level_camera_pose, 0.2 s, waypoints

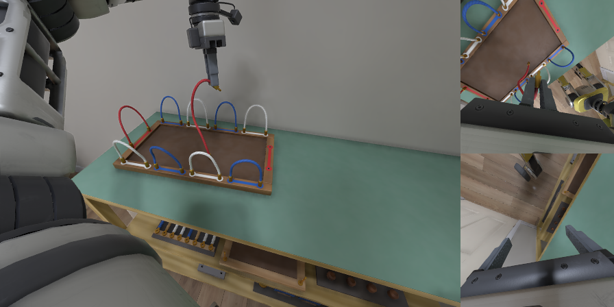R 388 244 -41, 0 100 0, -34 0 94, 110. L -45 155 467, 8 98 -17, 38 -19 -91, 12. Base. Head 35 41. Camera 1298, 0 66 75, 100 0 0
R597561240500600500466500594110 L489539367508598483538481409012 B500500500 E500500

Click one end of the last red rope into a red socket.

L489539368509598484553481417000
